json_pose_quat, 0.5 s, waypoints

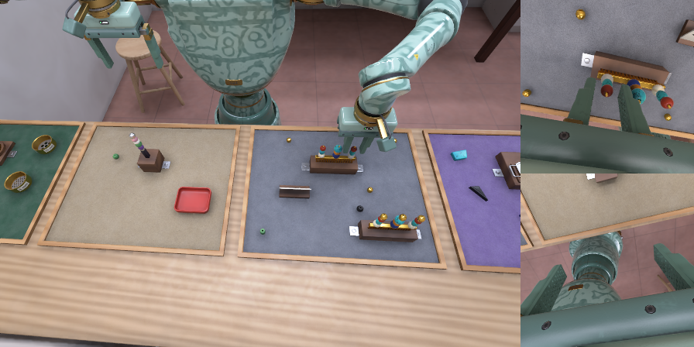R 373 -175 258, 0 0 -100, 0 -100 0, 110. L 488 349 99, -1 0 -100, -1 -100 0, 30. Base. Camera 881 168 657, -49 -7 -87, -6 100 -5
{"right": {"position": [0.373, -0.175, 0.258], "rotation": [0.000, 1.000, 0.000, 0.000], "gripper": 0.110}, "left": {"position": [0.488, 0.349, 0.099], "rotation": [0.002, -1.000, 0.004, 0.004], "gripper": 0.030}, "base": [0.000, 0.000, 0.000]}

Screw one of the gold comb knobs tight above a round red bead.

{"right": {"position": [0.373, -0.175, 0.259]}, "left": {"position": [0.484, 0.356, 0.141], "rotation": [0.002, -1.000, -0.026, 0.004]}}
